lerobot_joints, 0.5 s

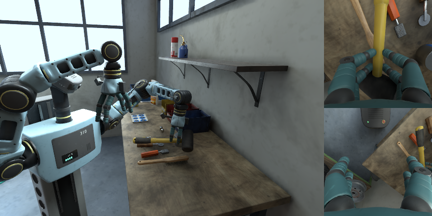R joints 162 -5 -122 56 -14 109 143, 347 33 335, 0 0 -100, 0 100 0, 112, tips 19 -66 131, 19 66 131, -19 66 131, -19 -66 131. L joints -31 135 36 87 -46 91 133, 469 306 135, -9 -10 -99, -35 93 -6, 10, tips 18 15 130, 19 -11 130, -19 -17 131, -19 14 130. Torso joints 592. Camera 798 -401 556, -47 82 -31, 86 50 1
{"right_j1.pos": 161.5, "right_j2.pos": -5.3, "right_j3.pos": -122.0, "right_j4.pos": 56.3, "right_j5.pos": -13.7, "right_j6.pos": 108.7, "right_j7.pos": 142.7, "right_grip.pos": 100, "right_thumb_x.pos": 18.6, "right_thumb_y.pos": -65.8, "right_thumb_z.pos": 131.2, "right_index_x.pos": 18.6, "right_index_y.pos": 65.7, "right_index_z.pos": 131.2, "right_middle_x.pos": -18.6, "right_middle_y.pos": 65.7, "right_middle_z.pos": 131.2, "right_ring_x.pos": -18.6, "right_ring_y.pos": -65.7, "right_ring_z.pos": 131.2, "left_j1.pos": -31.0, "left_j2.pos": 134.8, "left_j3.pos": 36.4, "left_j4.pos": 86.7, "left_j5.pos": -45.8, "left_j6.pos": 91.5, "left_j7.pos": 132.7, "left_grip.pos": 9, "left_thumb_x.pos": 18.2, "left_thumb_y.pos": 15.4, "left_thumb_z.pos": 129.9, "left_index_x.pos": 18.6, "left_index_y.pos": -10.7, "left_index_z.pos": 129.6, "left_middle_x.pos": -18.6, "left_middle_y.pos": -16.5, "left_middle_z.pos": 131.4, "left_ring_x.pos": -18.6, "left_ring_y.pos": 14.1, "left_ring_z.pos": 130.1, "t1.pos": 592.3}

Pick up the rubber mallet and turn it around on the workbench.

{"right_j1.pos": 161.6, "right_j2.pos": -5.2, "right_j3.pos": -122.0, "right_j4.pos": 56.4, "right_j5.pos": -13.6, "right_j6.pos": 108.7, "right_j7.pos": 142.8, "right_grip.pos": 100, "right_thumb_x.pos": 18.6, "right_thumb_y.pos": -65.8, "right_thumb_z.pos": 131.2, "right_index_x.pos": 18.6, "right_index_y.pos": 65.7, "right_index_z.pos": 131.2, "right_middle_x.pos": -18.6, "right_middle_y.pos": 65.7, "right_middle_z.pos": 131.2, "right_ring_x.pos": -18.6, "right_ring_y.pos": -65.7, "right_ring_z.pos": 131.2, "left_j1.pos": -45.6, "left_j2.pos": 134.4, "left_j3.pos": 41.2, "left_j4.pos": 83.0, "left_j5.pos": -32.7, "left_j6.pos": 59.3, "left_j7.pos": 143.2, "left_grip.pos": 0, "left_thumb_x.pos": 18.0, "left_thumb_y.pos": -10.8, "left_thumb_z.pos": 116.7, "left_index_x.pos": 18.6, "left_index_y.pos": 26.3, "left_index_z.pos": 101.5, "left_middle_x.pos": -18.6, "left_middle_y.pos": 27.3, "left_middle_z.pos": 98.0, "left_ring_x.pos": -18.6, "left_ring_y.pos": -25.9, "left_ring_z.pos": 100.6, "t1.pos": 592.4}
